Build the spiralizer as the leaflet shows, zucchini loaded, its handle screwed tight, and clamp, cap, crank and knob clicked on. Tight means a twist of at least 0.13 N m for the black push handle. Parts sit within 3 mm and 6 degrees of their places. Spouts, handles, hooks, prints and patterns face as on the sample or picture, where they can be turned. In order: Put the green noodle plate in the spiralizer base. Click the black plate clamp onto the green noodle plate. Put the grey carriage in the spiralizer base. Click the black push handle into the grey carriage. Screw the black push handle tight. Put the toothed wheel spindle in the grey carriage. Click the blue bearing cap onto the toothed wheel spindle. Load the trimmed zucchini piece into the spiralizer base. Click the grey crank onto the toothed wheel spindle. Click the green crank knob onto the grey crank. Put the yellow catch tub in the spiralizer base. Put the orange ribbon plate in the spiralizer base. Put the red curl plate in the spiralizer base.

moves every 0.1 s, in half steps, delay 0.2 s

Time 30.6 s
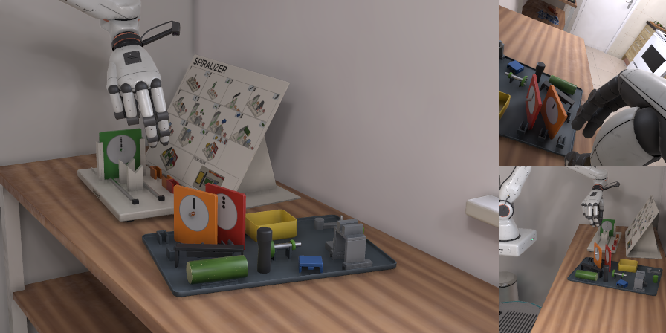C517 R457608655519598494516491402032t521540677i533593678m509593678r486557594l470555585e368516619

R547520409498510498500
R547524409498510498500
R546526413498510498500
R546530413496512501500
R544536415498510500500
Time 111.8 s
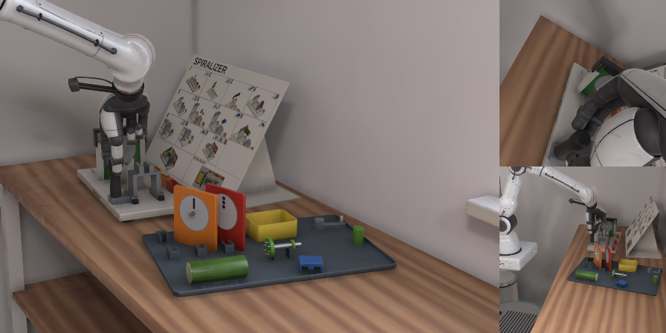C517 R428630681500600500473500596034t521539676i533594678m509594678r486557594l470556585e360530601

R498498498t500510500i500490500m500490500
Ri500495500m500495500
Rt500498500i500499500m500500499
Rt501512496i499493497m500494497r500500498l500500498
Rt503526491i498486495m499487494r500500496l501500496
Rt504536486i497482493m499483492r500500496l501501496
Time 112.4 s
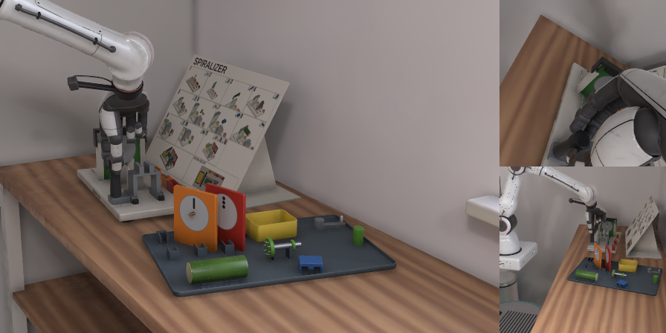C517 R428629681501600500473501596023t521544676i534587678m509587678r486557593l470556584e360530600

Rr500500496l501501496
R500500498t504535486i497481493m499483492r500500496l501501496
R498502498500506500500r500501496
R497502496500532500500r500501496l500501497
R497502496500560500500t504534487m500483493r499501496l500501497
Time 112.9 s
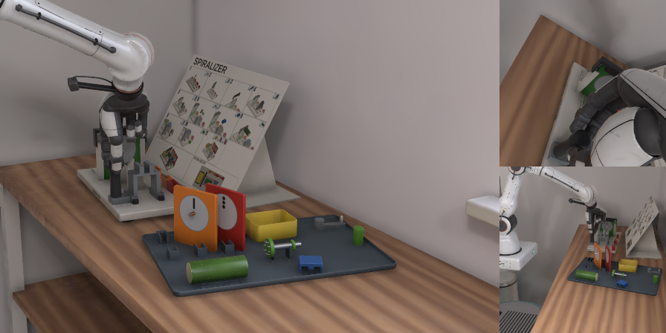C517 R428630681501600500473501596018t521547675i534586678m508586677r486557587l470557578e359530600

R497502496500564500500t504532488i496482494m500484494r499501496l500501497
R497502496502540498500
Rt504530489i496483494m499485493r500502498l500501498
Rt504528490i496484495m499485494r500502498
Rt504527490m499486494
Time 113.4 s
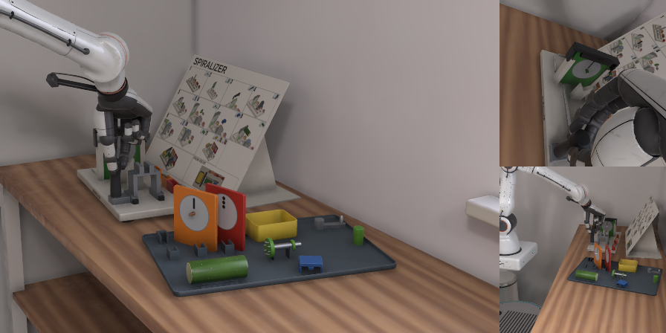C517 R428630681501600500514500599018t521547675i534586678m509586677r486559581l469558574e349527595

R500502498498504500500t504526491i497485495r499502499
R500504498498522500500m499487494
R497504496500538500500m499487495
R497504496500544500500t504526491
R497506496498546500500
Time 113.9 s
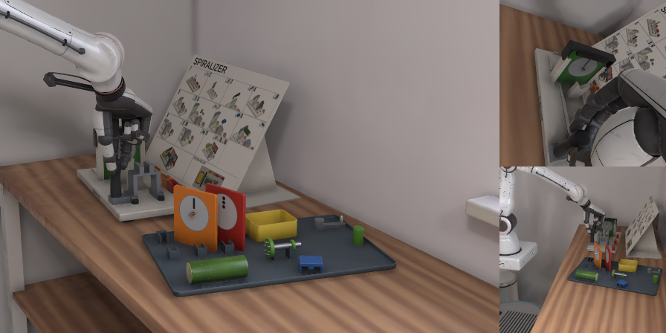C517 R428630681500600500525500597018t521547675i534586678m508585677r485561580l469559572e346526593

R497504496498536498500
R497504496500518498500
hold
hold
R497506496498514500500
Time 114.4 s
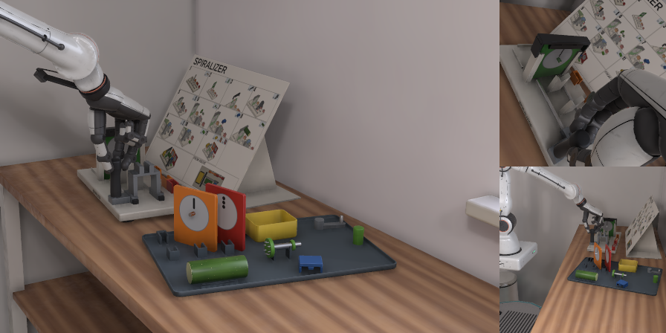C517 R428630681500600500552499585018t521547675i534586678m508585677r485561580l469559572e341526590

R497506496498528500500
R497506496498534500500
R497506496498534500500
R497506496498534500500
R497506496498534500500
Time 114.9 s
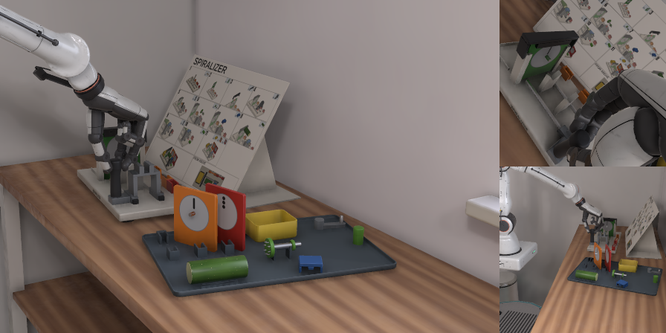C517 R428630681500600500566500575018t521547675i534586678m508585677r485561580l469559572e340526589

R497506496498524498500
hold
R497506496498502500500
hold
hold
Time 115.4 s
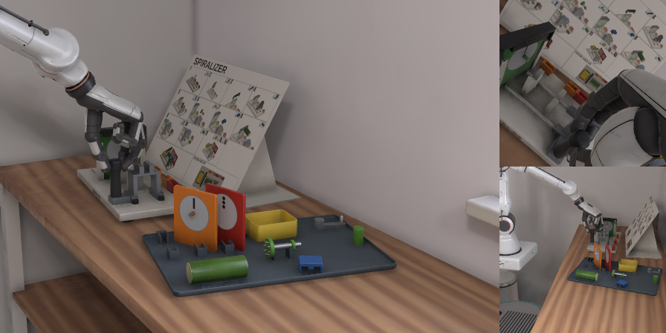C517 R428629681501600500582499557018t521547675i534586678m508585677r485561580l469559572e339525589

R497506496500512502500
R497506496500530502500
R497506496498540500500
R497506496498540500500
R497506496498542500500
